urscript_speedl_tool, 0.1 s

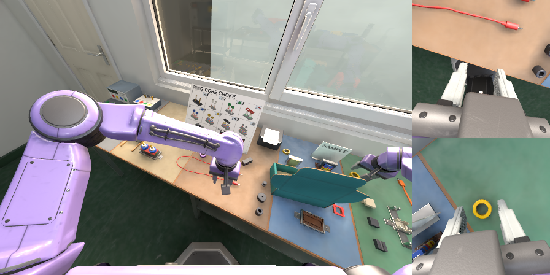R 738 586 326, 32 91 27, 65 0 -76, 52. L 63 507 241, 0 100 0, 96 0 -28, 45. Base. Head 0 47. Camera 1390, 0 73 68, 100 0 0

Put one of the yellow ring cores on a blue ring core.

speedl(in_tool([-0.023, -0.002, 0.042, 0.00, 0.00, 0.00]), a=5) # right
rq_move(115) # right
speedl(in_tool([0.000, 0.000, 0.000, 0.00, 0.00, 0.00]), a=5) # left
rq_move(134) # left
set_base([0.000, 0.000, 0.00])
set_head([0.00, 0.00])
